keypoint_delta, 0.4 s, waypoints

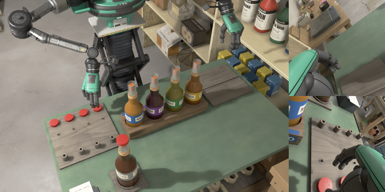R -247 964 926, -1 100 0, -10 0 -100, 50, tips 15 14 124, 24 79 126, 6 79 125, -10 40 66, -21 39 59. L 357 786 1093, -1 100 0, -48 0 88, 53, tips 15 -13 124, 24 -80 126, 7 -81 125, -10 -40 66, -22 -40 59. Base. Camera 1043, -2 71 70, 100 3 0

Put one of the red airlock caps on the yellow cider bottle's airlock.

R490540508500500496498500505t500501500i500499500m500499500r500500500l500500500 L500500500503500496498500504t500500500i500500500m500500500r500500499l500500500 B500500500
